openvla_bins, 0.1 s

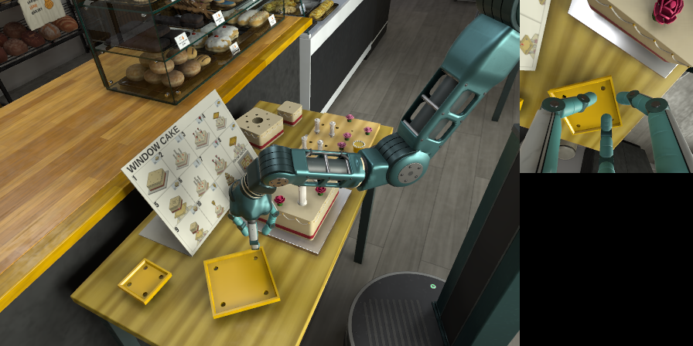R -10 146 892, 8 77 64, 87 25 -42, 35, tips 0 -26 152, 23 13 152, -23 13 152. Base. Camera 782, -7 -76 -65

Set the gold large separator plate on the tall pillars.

122 144 124 128 120 122 61 128 128 128 128 128 128 128 128 128 128 128 128
